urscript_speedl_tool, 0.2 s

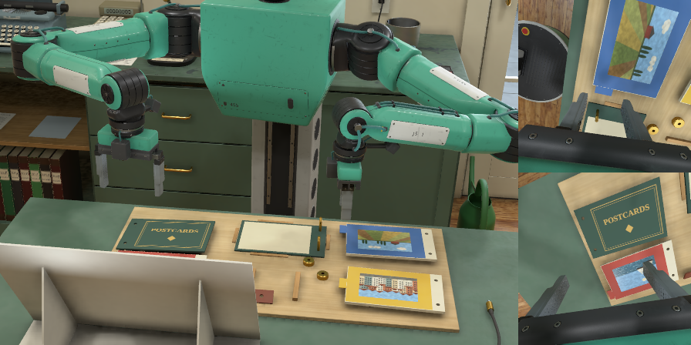R -247 757 1419, 0 100 0, 96 0 -28, 110. L 199 837 1481, 0 100 0, -5 1 -100, 50. Base. Camera 915, 1 45 89, 100 -2 0

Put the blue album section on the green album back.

speedl(in_tool([-0.013, -0.034, 0.016, 0.00, 0.00, 0.00]), a=5) # right
rq_move(0) # right
speedl(in_tool([-0.037, -0.018, 0.026, 0.00, 0.02, 0.17]), a=5) # left
rq_move(139) # left
set_base([0.000, 0.000, 0.00])
